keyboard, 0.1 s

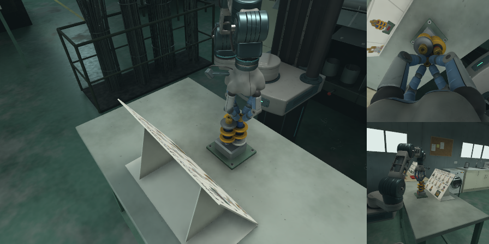R 146 477 582, 0 100 0, 82 0 58, 16, tips 0 -18 157, 17 0 157, 0 17 157, -18 0 158. Base. Camera 1503, -4 65 76, 100 6 0

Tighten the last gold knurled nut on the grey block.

> e12 x15 index -1 0 0 middle 0 -1 0
